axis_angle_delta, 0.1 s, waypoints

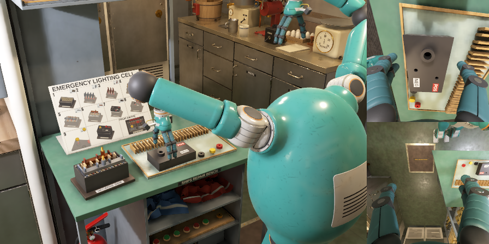R 328 -271 457, 0 0 -100, 0 100 0, 126, tips 0 -75 146, 12 74 147, -12 74 147. L 428 291 76, -1 0 -100, 100 -3 -1, 122, tips 0 70 146, 12 -69 147, -12 -68 147. Base. Camera -717 938 843, 75 -49 -45, -55 -83 -1

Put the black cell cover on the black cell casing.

right position: 0.0 -0.1 0.1; rotation: 0.30 -0.86 -0.41 0.1
left position: -0.2 0.1 -2.8; gripper: 12.1; thumb: 0.0 0.0 0.0; index: 0.0 0.0 0.0; middle: 0.0 0.0 0.0
base: -0.1 0.0 0.0
